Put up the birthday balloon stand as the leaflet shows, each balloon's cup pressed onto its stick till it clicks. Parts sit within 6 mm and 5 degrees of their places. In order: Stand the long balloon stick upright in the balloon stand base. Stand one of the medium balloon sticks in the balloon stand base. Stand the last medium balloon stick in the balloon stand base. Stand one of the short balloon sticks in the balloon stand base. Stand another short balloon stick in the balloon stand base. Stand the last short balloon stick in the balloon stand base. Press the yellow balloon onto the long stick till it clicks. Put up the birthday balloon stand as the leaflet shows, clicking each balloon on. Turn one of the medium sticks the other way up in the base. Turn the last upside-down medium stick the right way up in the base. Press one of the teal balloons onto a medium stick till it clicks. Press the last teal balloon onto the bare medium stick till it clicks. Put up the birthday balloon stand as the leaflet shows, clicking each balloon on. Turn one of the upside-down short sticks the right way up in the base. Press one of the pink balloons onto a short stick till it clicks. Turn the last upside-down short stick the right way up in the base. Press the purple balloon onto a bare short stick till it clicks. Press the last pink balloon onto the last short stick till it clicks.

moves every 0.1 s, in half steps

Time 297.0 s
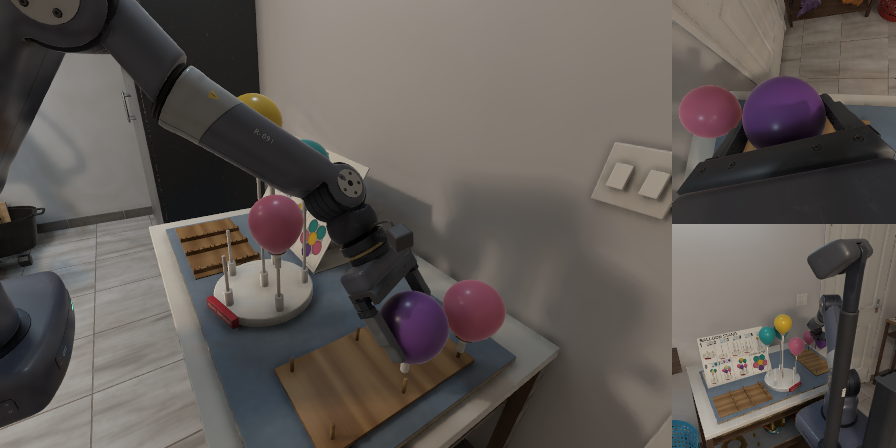C526 R532582337555577466439509421099e433485344

R429430512505502505500
R411428515507502505500
R401430517507502505500
R394436522505500505500
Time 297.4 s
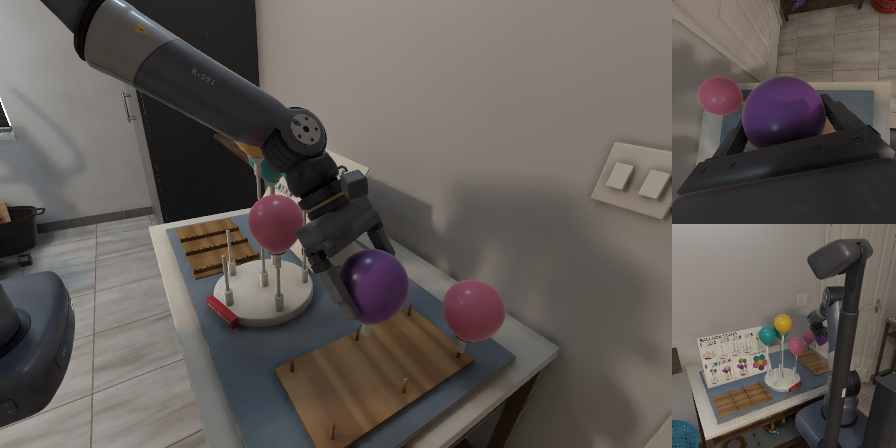C526 R514566340552579469438510422099e415472342

R393446526503500506500
R390452531501500506500
R386458534499498504500
R385462536496498503500
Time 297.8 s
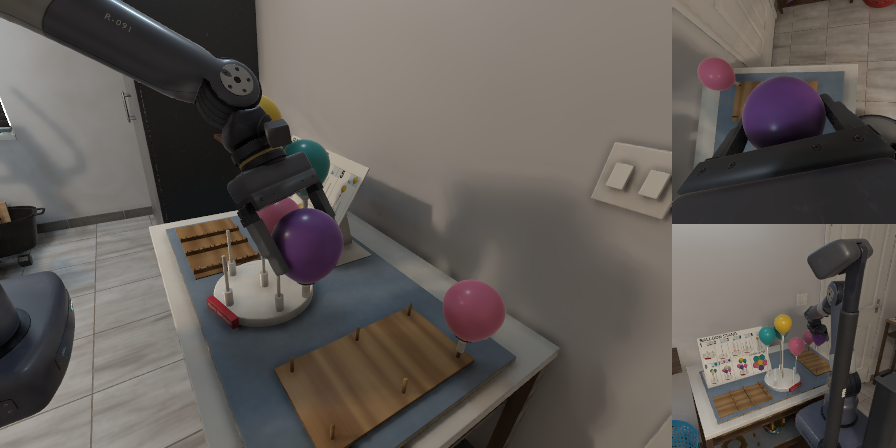C526 R491556347550581470439509421099e394462340

R389468537496498501500
R390472543496498499500
R391476547493498497500
R399488556491498498500
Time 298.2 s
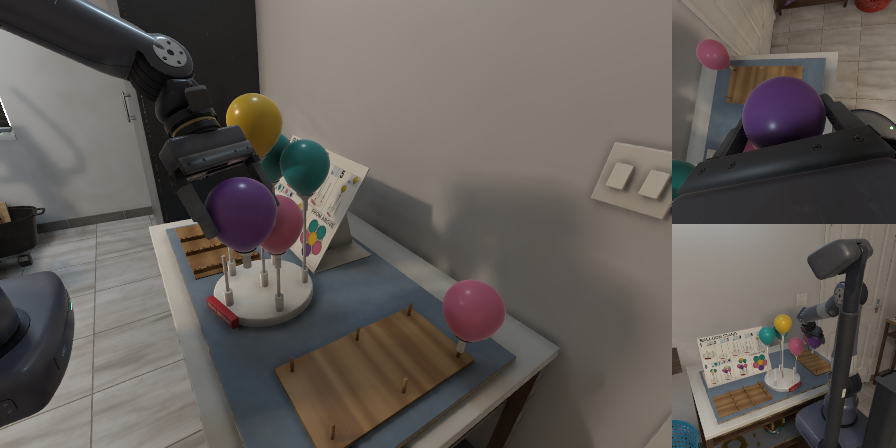C526 R467549356552579468440507420099e375459336

R407502567491498498500
R424512573492498500500
R442516578494500501500
R465516574494502501500
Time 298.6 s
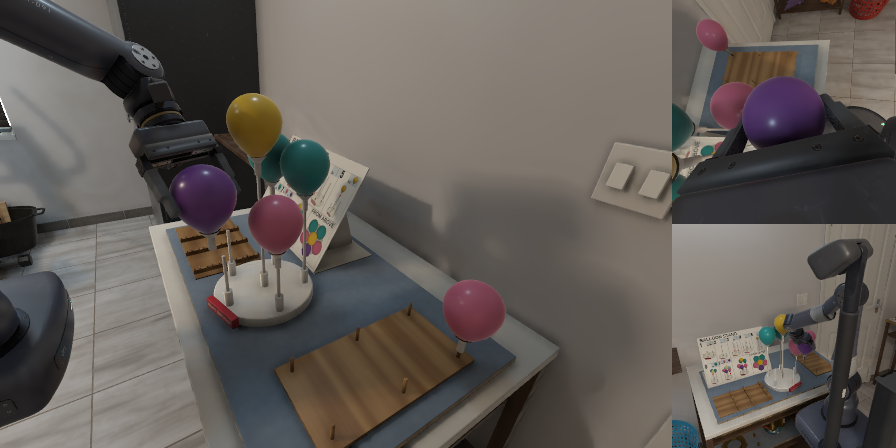C526 R450551371553577464441503419099e374459338

R485514562496502501500
R498518545496502501500
R506520529498504500500
R510520512
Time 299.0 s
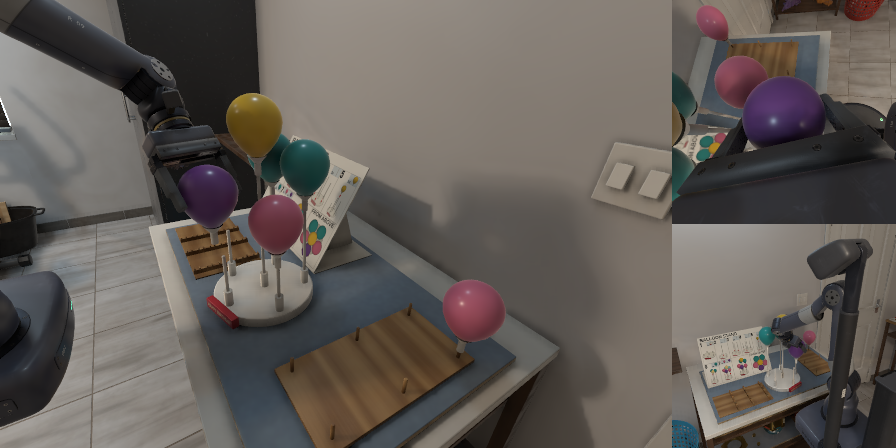C526 R448555382552576461439500420099e380461347

R508520500
R505512495
hold
hold
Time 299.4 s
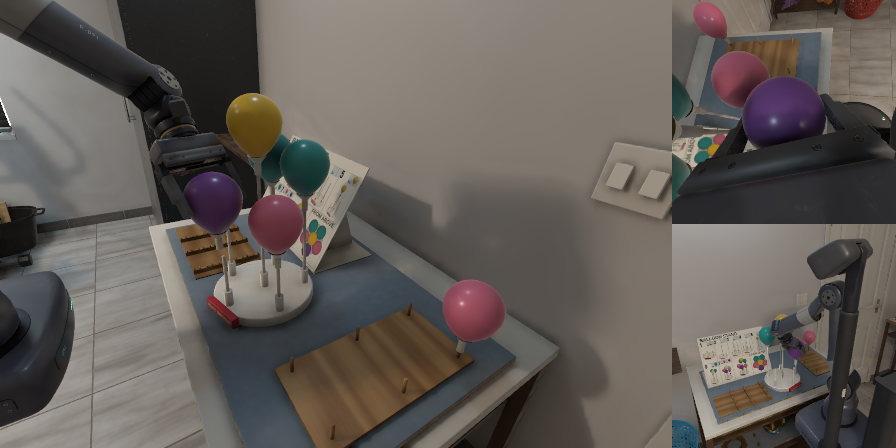C526 R449557382552576461439500421099e381461349

R500500498
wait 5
R502500498
hold
hold
hold
R500500500
R501504504
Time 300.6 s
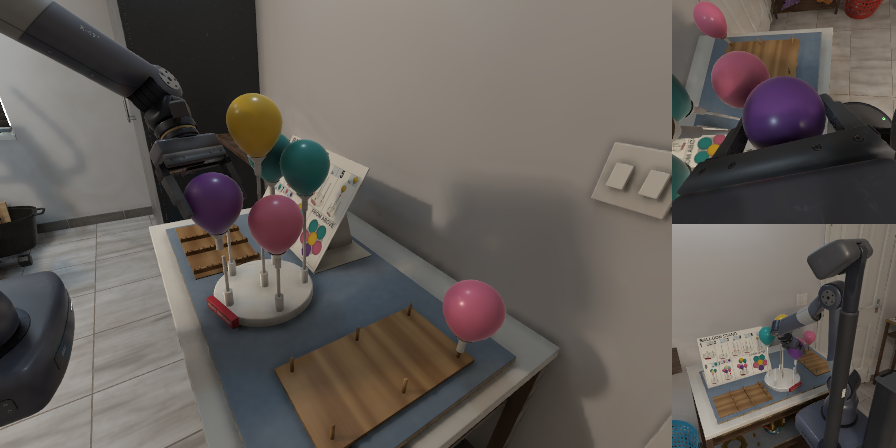C526 R450558382552576461439500421099e381461350

R499508506
R500508508502500500500
R500506508
R501508506
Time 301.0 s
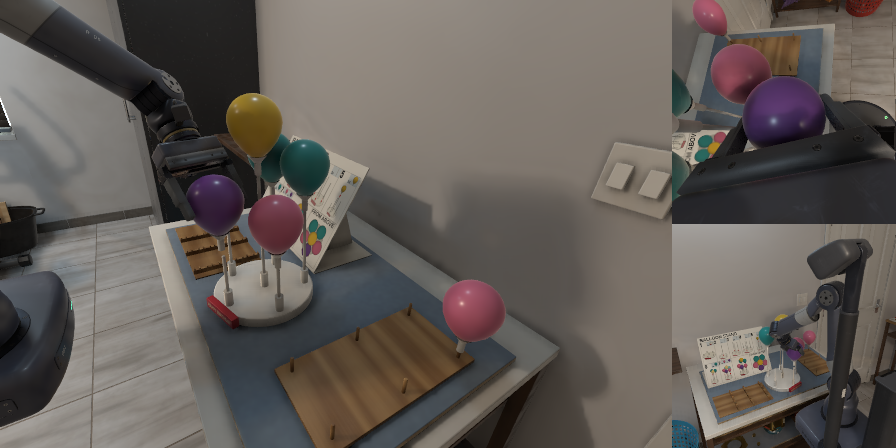C526 R450560384552576461439501421099e382462351

R500510502
R500510500
R500510498
R501508496
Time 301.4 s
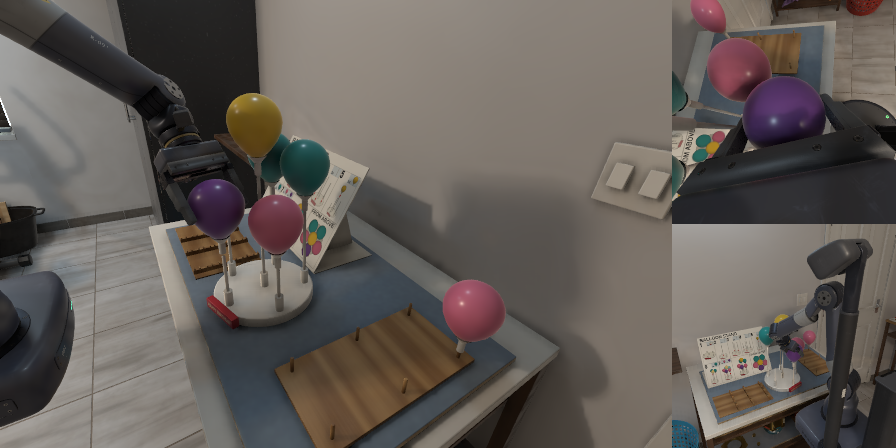C526 R450562384552576461439501421099e383462353

R503506493
R503504493
R503504495
R503504495
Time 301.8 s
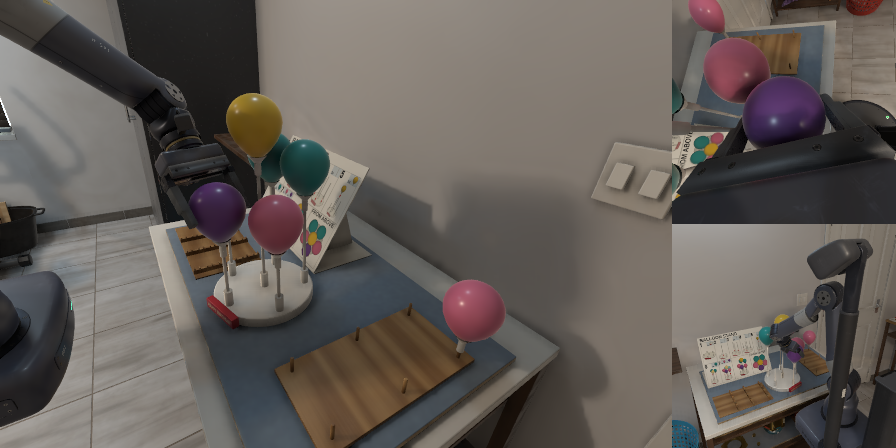C526 R450563384552576461439501421099e384463353

R503506495
R500508498
R500500498
hold
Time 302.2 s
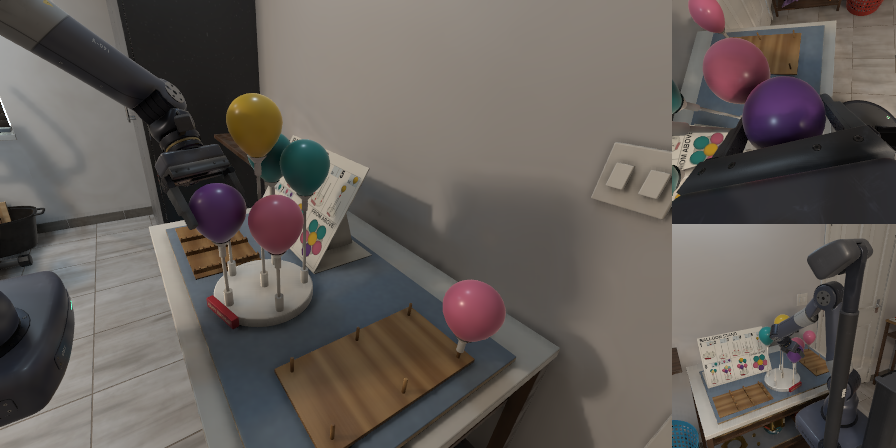C526 R450563383552576461439501421099e384463354

hold
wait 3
R502498498
R502496498
hold
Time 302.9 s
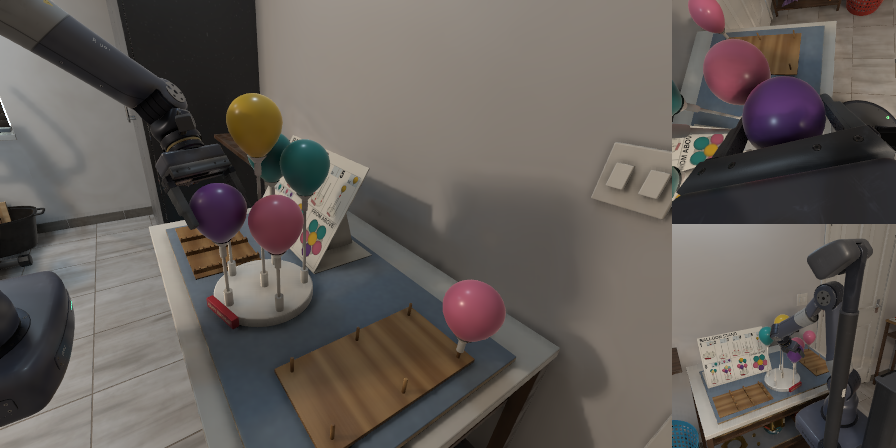C526 R451563383552576461439501421099e384463353

R498498498
R498500500
R498502500
R500506500
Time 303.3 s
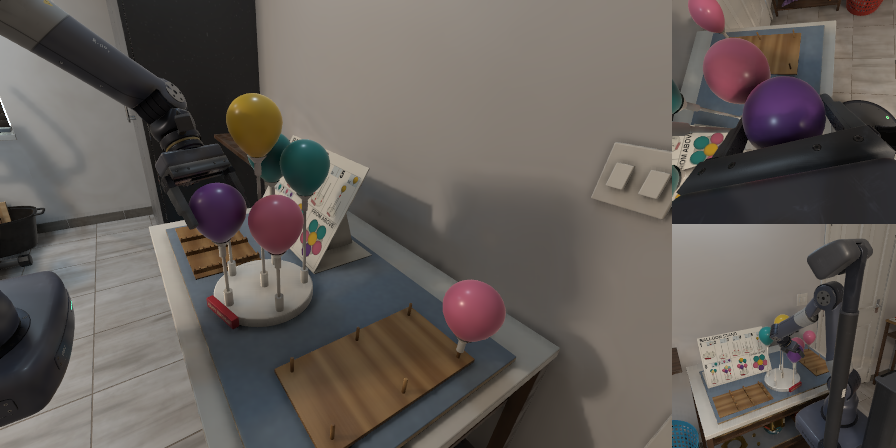C526 R450563384552576461439501421099e384463353

R500508498
R500510498
R500510498
R502512498
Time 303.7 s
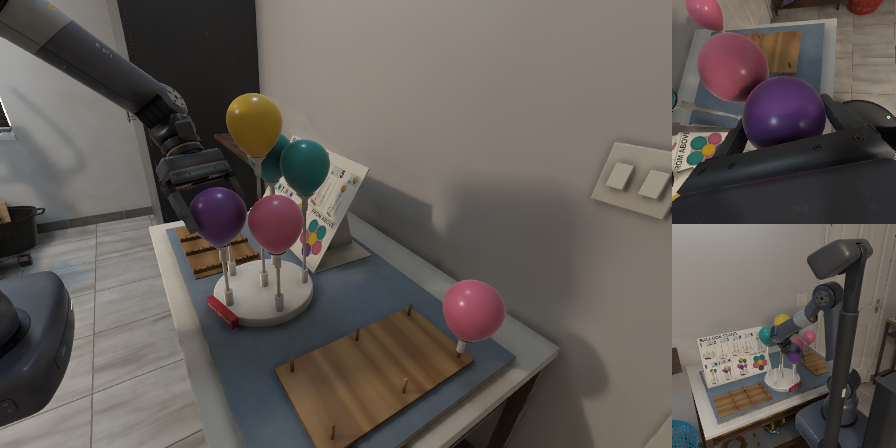C526 R450566384552576461439501421099e385463355

R502512498
R500512498
R500510498
R500500498
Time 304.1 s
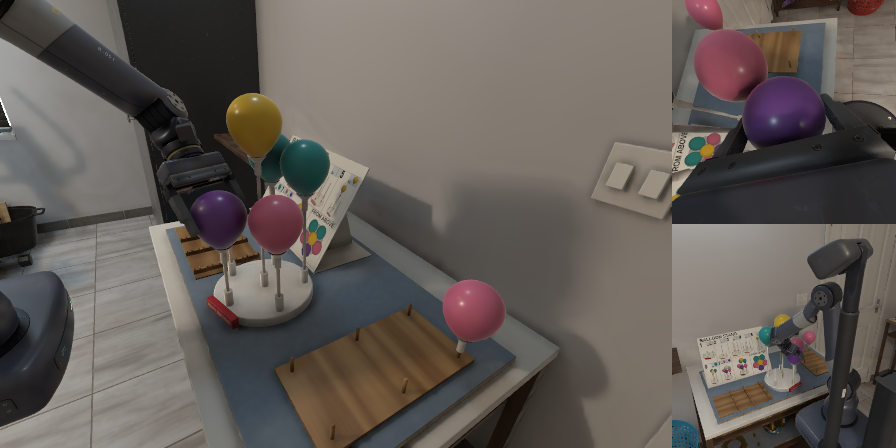C526 R450567384552576461439501421099e386463356

hold
hold
hold
hold
R500500498
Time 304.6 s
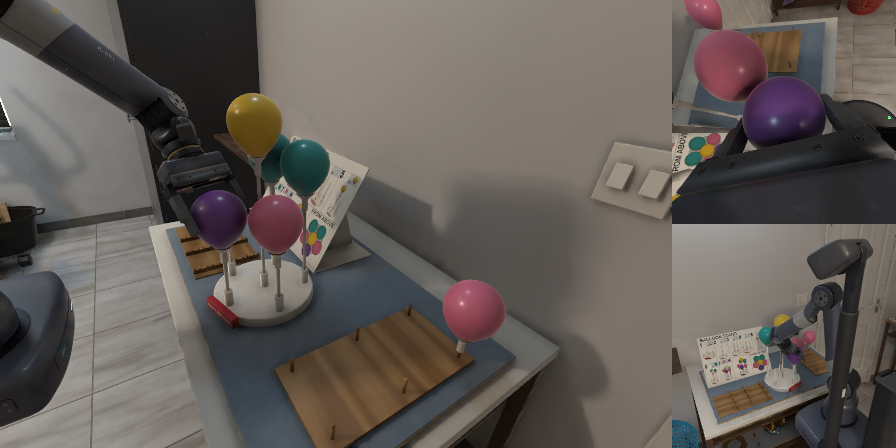C526 R450567383552576461439501421099e385463356

R500500498500500502512
hold
hold
hold
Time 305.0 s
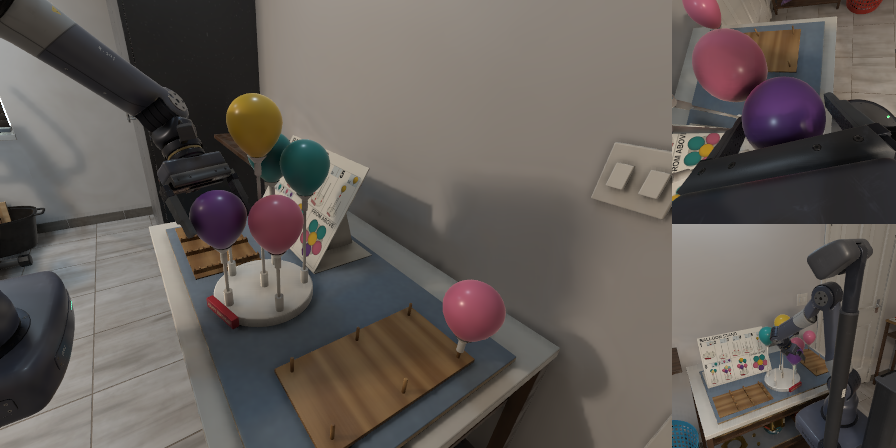C526 R450567383551577461439501421110e386463355

R494492503
R484476511
R473458517
R466446523
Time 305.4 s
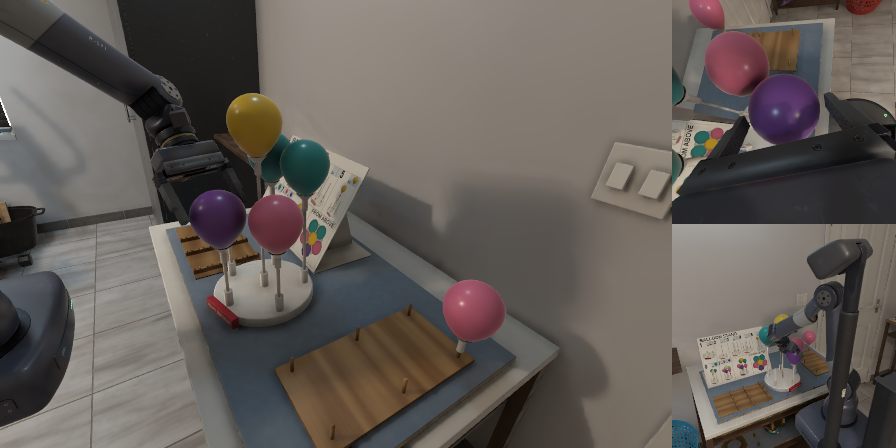C526 R446561386551577461439501421110e383462354

R467442519504498497500
R480446502507492497500
R499458476511486496500
R521468449515482495500
